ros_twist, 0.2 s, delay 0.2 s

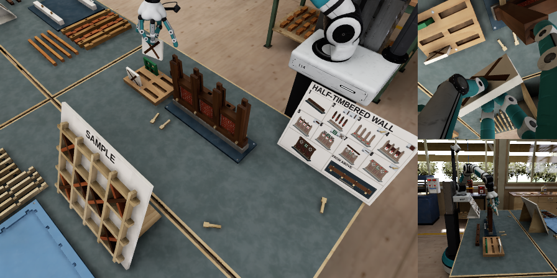R 452 -571 338, 23 2 -97, 94 25 23, 9, tips 0 -13 147, 90 -30 145, 7 10 147, -7 11 147, -96 -31 142. Base. Camera 1018 267 1007, -43 -41 -81, -68 73 -1

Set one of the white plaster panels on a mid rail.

twist: {linear: {x: -0.032, y: 0.246, z: 0.080}, angular: {x: 0.09, y: 0.39, z: -0.33}}
gripper: {position: 0.000}
thumb: {thumb_x: 0.000, thumb_y: 0.000, thumb_z: 0.000}
index: {index_x: 0.000, index_y: 0.000, index_z: 0.000}
middle: {middle_x: 0.000, middle_y: 0.000, middle_z: 0.000}
ring: {ring_x: 0.000, ring_y: 0.000, ring_z: 0.000}
little: {little_x: 0.000, little_y: 0.000, little_z: 0.000}
cmd_vel: {linear: {x: 0.000, y: 0.000}, angular: {z: 0.00}}
